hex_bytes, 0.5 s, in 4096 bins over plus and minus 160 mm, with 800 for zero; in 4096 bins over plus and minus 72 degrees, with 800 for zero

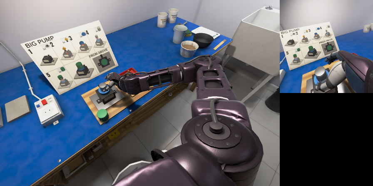R -167 445 390, -77 64 -2, -1 1 100, 65, tips 12 0 105, 20 78 105, 5 79 105, -9 34 51, -18 33 46. Base. Camera 580, 0 80 60, 100 0 0

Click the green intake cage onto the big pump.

6DC3E779280E8137E72EB8008008008008008008008008008027FF8297FC80380C800800800
